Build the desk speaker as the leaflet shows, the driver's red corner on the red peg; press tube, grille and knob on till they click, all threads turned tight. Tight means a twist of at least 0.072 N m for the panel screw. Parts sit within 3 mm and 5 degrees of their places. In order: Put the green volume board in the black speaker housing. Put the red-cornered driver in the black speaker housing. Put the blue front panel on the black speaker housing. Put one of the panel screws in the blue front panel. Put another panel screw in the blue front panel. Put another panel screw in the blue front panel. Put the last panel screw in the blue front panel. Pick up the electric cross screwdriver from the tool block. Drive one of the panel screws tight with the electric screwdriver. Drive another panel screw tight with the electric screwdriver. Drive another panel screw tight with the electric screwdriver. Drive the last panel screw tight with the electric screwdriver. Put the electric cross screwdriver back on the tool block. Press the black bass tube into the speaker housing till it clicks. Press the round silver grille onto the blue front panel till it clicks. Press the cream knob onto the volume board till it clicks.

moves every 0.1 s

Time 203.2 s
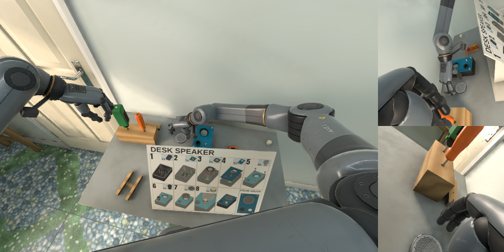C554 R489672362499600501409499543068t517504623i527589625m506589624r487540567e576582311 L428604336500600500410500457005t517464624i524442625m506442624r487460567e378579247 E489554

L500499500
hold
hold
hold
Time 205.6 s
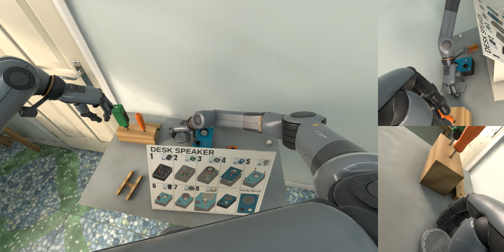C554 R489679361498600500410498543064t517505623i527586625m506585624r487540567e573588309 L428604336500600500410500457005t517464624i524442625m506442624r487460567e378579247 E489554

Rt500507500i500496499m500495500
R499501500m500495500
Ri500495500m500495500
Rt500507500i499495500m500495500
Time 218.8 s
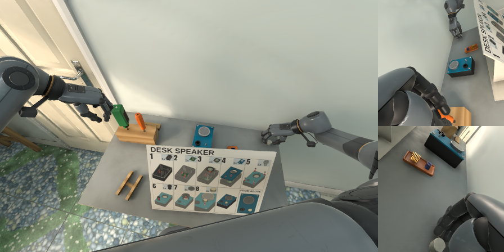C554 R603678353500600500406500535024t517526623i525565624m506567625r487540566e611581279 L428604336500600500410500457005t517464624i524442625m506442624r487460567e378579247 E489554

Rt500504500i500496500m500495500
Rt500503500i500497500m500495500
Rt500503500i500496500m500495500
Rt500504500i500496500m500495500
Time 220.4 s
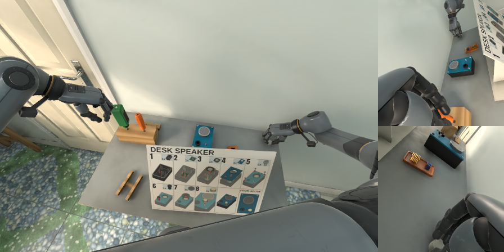C554 R602677353500600500406500535011t517532623i525560625m506560625r487541558e611581279 L428604336500600500410500457005t517464624i524442625m506442624r487460567e378579247 E489554

R498472500
R490461499500499500500t501515495r500501499
R479460497500498500500
R465469495500497500500
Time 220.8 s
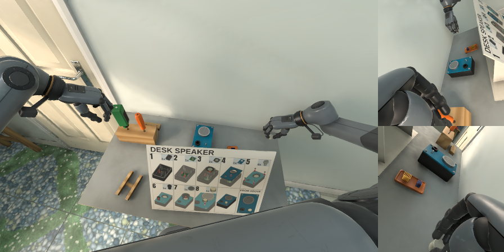C554 R596662353501600500406501533011t517532623i525560625m506559625r487542557e617569275 L428604336500600500410500457005t517464624i524442625m506442624r487460567e378579247 E489554

R455481494500496500500
R450491495499497501500
R449495495499497501500
R449497494500496501500
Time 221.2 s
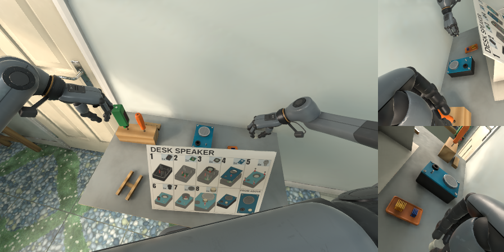C554 R575658350501600500404501528011t517532623i525560625m506559625r487542557e618564276 L428604336500600500410500457005t517464624i524442625m506442624r487460567e378579247 E489554

R448497494500496500500
R448497493500497500500
R448496494500497501500
R448496494500497501500
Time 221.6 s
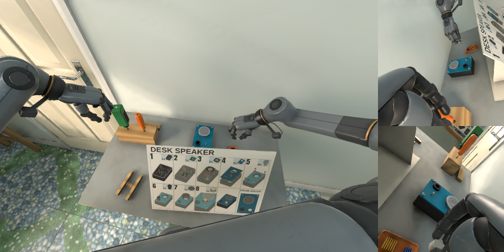C554 R553657348500600500403500523011t517532623i525560625m506559625r487542557e616565281 L428604336500600500410500457005t517464624i524442625m506442624r487460567e378579247 E489554

R448496494500496500500
R449497494500496500500
R450497494500497501500
R455498494500498501500
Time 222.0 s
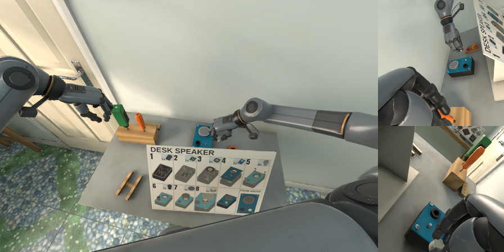C554 R531655345500600500402500518011t517532623i525560625m506559625r487542557e611568289 L428604336500600500410500457005t517464624i524442625m506442624r487460567e378579247 E489554

R462501495
R473505497
R483508498
R492507499
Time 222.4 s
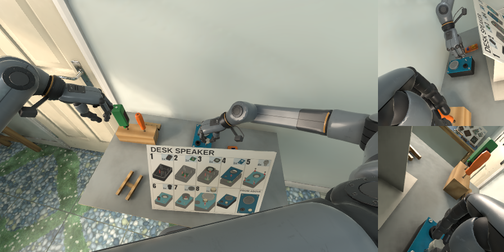C554 R521658344500600499402500518011t517532623i525560625m506559625r487542557e606571294 L428604336500600500410500457005t517464624i524442625m506442624r487460567e378579247 E489554

hold
hold
hold
R500501500t501522492i499488495m500489495
R500503500t502526490i499486494m500487494r500501500
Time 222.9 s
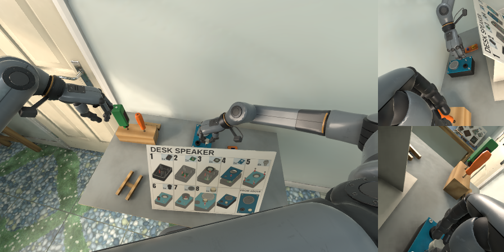C554 R520658344500600500402500518011t517532623i525559625m506559625r487542557e605572295 L428604336500600500410500457005t517464624i524442625m506442624r487460567e378579247 E489554

R499505500
R499506499t503527490
R500506499500499500500
R501506500
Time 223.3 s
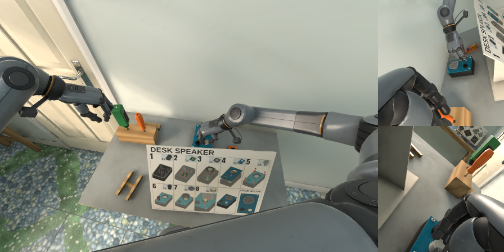C554 R520661344500600500402500517011t516532623i525559624m506560625r486543557e605573295 L428604336500600500410500457005t517464624i524442625m506442624r487460567e378579247 E489554

R500506500
R499505500
R500505500
R501506500
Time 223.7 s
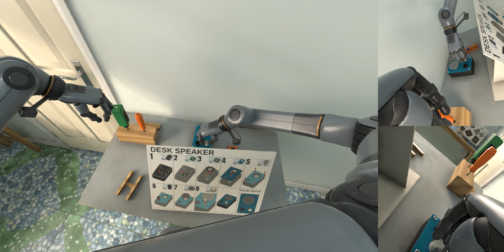C554 R520663344500600500401500517011t516532623i525559624m506560625r486543557e604575295 L428604336500600500410500457005t517464624i524442625m506442624r487460567e378579247 E489554

R500505500
hold
hold
hold
R500501500t505529487i499486494m500485492
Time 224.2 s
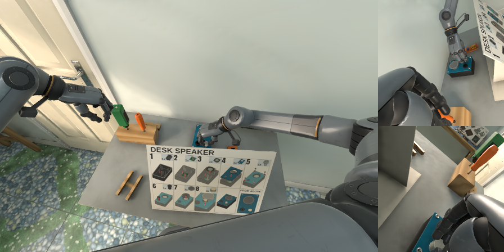C554 R520664344500600500401500517011t516532623i525559624m506560625r486543557e603576295 L428604336500600500410500457005t517464624i524442625m506442624r487460567e378579247 E489554

R500504500t505530487i499485494
R500506500
R501508499
R501508499
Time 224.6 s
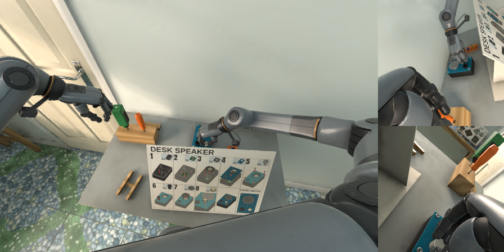C554 R520665345499600500402499517010t517532623i525559624m506559624r486543557e603577295 L428604336500600500410500457005t517464624i524442625m506442624r487460567e378579247 E489554

R501509499
R501510499
hold
R501510499
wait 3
R501510499
hold
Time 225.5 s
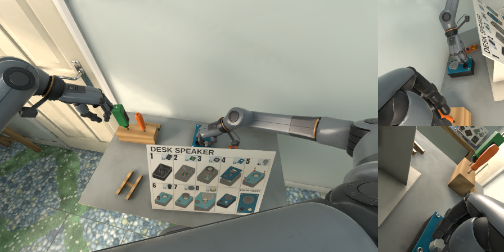C554 R520666345499600500402499517010t516532623i525558624m506559624r486543557e603577295 L428604336500600500410500457005t517464624i524442625m506442624r487460567e378579248 E489554

hold
R502508499t504528488i499488495m500487494
R502506499t503525490i499489496m500489495
R502505499t503522492i499491497m500490496
R503503499t502520493
Rt502519494i499492497m500491496
